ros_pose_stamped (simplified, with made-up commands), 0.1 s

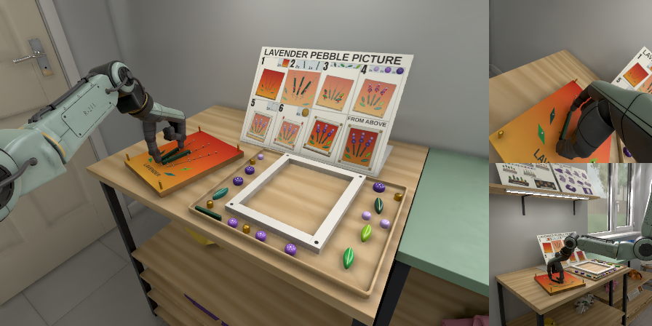R 602 106 42, 0 0 -100, 99 -15 0, 47, tips 18 11 149, 19 103 151, 8 53 78, -14 51 69. Base. Camera 50 -395 416, 77 37 -52, 40 -91 -6
pose: {position: {x: 0.6018, y: 0.1064, z: 0.0420}, orientation: {x: -0.758, y: -0.653, z: 0.000, w: 0.000}}
gripper: {position: 0.0473}
thumb: {thumb_x: 0.0182, thumb_y: 0.0114, thumb_z: 0.1487}
index: {index_x: 0.0193, index_y: 0.1026, index_z: 0.1505}
middle: {middle_x: 0.0084, middle_y: 0.0530, middle_z: 0.0783}
ring: {ring_x: -0.0137, ring_y: 0.0507, ring_z: 0.0691}
base: {forward: 0.0000, left: 0.0000, turn_left: 0.000}

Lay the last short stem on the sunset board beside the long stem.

pose: {position: {x: 0.6018, y: 0.1064, z: 0.0490}, orientation: {x: -0.758, y: -0.653, z: 0.000, w: 0.000}}
gripper: {position: 0.0488}
thumb: {thumb_x: 0.0187, thumb_y: 0.0094, thumb_z: 0.1487}
index: {index_x: 0.0193, index_y: 0.1029, index_z: 0.1505}
middle: {middle_x: 0.0084, middle_y: 0.0525, middle_z: 0.0838}
ring: {ring_x: -0.0137, ring_y: 0.0497, ring_z: 0.0736}
